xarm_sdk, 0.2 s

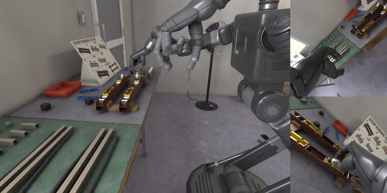R 554 -105 954, 9 0 -100, 99 7 9, 6, tips 15 36 124, 24 57 125, 6 57 126, -10 42 56, -22 42 51. L 350 400 1106, 0 -1 -100, -98 18 0, 33, tips 15 -23 124, 24 -71 125, 6 -71 125, -10 -40 66, -22 -39 60. Base. Camera 364 809 1196, 15 -91 -38, -99 -15 -3
right.set_servo_cartesian([553.8, -105.5, 954.0, 174.6, 0.1, 93.9])
right.set_gripper_position(56)
right.move_thumb(15.4, 35.8, 123.9)
right.move_index(23.7, 57.3, 125.1)
right.move_middle(6.2, 56.9, 126.0)
right.move_ring(-10.1, 42.4, 56.0)
right.move_little(-21.8, 41.8, 51.2)
left.set_servo_cartesian([349.9, 399.6, 1105.6, -179.7, -0.4, -100.2])
left.set_gripper_position(296)
left.move_thumb(15.1, -22.6, 124.2)
left.move_index(24.1, -71.2, 125.4)
left.move_middle(6.2, -70.9, 125.1)
left.move_ring(-10.2, -39.9, 66.0)
left.move_little(-21.7, -38.7, 59.7)
base.move(0.0, 0.0, 0.0)

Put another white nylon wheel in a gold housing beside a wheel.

right.set_servo_cartesian([554.1, -104.3, 944.3, 174.6, 0.3, 94.0])
right.set_gripper_position(0)
right.move_thumb(15.0, 48.9, 119.3)
right.move_index(22.8, 51.9, 123.0)
right.move_middle(5.7, 48.7, 122.3)
right.move_ring(-10.6, 42.0, 56.4)
right.move_little(-21.2, 41.0, 52.0)
left.set_servo_cartesian([350.2, 400.5, 1105.2, -179.6, -0.4, -100.1])
left.set_gripper_position(298)
left.move_thumb(14.9, -22.0, 124.3)
left.move_index(24.1, -71.1, 125.4)
left.move_middle(6.3, -71.6, 125.3)
left.move_ring(-10.3, -39.9, 66.0)
left.move_little(-21.4, -38.6, 59.7)
base.move(0.0, 0.1, 0.0)
